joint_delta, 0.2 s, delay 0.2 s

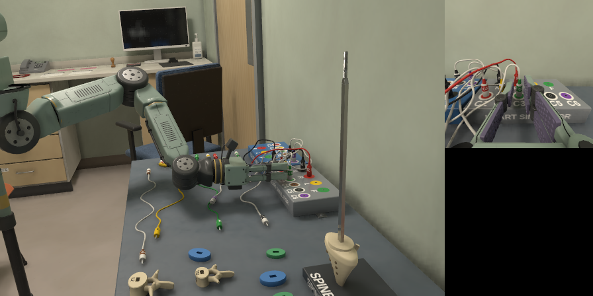R joints -38 101 120 114 7 -72 57, 892 -91 832, 100 -3 -7, -2 -100 2, 19. Torso joints 567. Base. Camera 608 -1082 1221, 13 94 -30, 99 -16 -6

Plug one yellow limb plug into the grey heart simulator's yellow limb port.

R493529391522268483523500 B500500500
